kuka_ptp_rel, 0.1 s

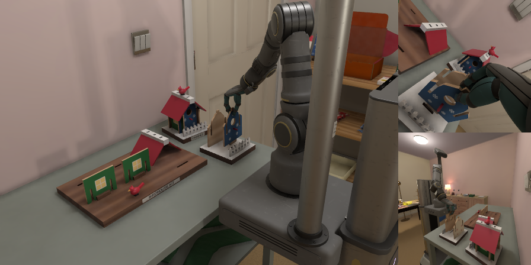R joints 20 8 -22 124 61 34 -93, 413 -193 165, 3 0 -100, 100 8 3, 1, tips 13 33 105, 18 47 105, 4 46 103. Torso joints 574. Base. Camera -310 777 688, 60 -66 -45, -75 -66 -3

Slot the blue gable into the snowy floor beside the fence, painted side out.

PTP_REL {A1 0.67, A2 0.85, A3 -0.04, A4 -0.33, A5 1.37, A6 1.22, A7 -1.06}
GRIP(0.0)
